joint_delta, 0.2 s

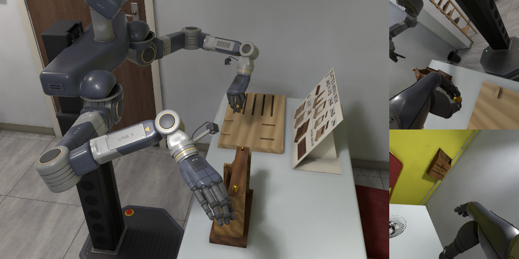R joints 89 92 -73 105 40 -79 65, 473 -540 377, 27 -32 -91, 58 -69 42, 96, tips 15 -12 123, 21 106 124, 4 106 125, -13 107 122, -28 104 102. L joints 53 82 -86 78 120 -85 -104, 478 203 196, 21 -13 -97, 54 84 0, 9, tips 15 -31 125, 24 -55 126, 6 -57 125, -11 -43 56, -22 -42 51. Torso joints 553. Base. Camera 547 -1198 1084, -15 80 -58, 99 16 -3

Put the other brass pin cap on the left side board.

R500499499500499501500500t500500500r500500500l500500500 L446519513520513523557491t502485495i498509497m500507497r500500500l501501501 B500500500
